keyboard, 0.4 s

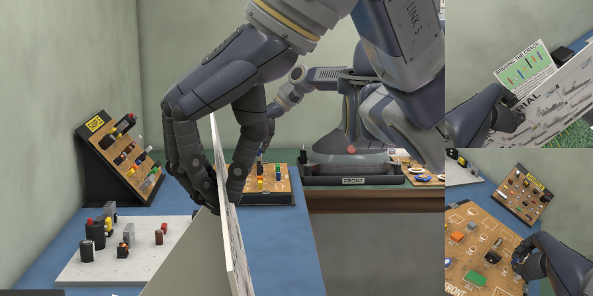R 94 431 1851, -8 100 0, -100 -8 6, 3, tips 15 38 124, 25 55 126, 6 56 125, -10 43 56, -22 42 51. L -5 154 521, 6 99 8, 100 -5 -7, 0, tips 15 -39 124, 21 -51 125, 5 -50 124, -13 -49 122, -28 -50 109. Base. Camera 531, -1 22 97, 100 3 0

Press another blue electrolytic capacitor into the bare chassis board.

R> d2 f30 w5 x3 L> thumb 1 0 0 middle 0 1 -1 ring 1 1 0
